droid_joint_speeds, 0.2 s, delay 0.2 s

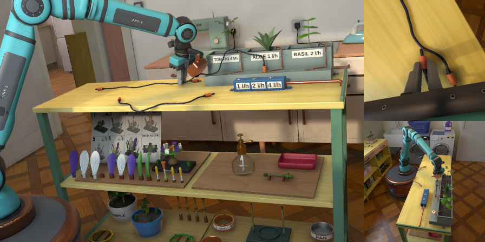R joints 65 24 88 20 71 58, 471 -695 785, 28 18 -94, 75 -66 10, 12. Camera -1193 -822 1154, 95 9 -31, 4 -99 -14

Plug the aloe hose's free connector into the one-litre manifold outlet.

[-0.01, -0.03, 0.00, -0.02, -0.03, 0.01, 1.00]
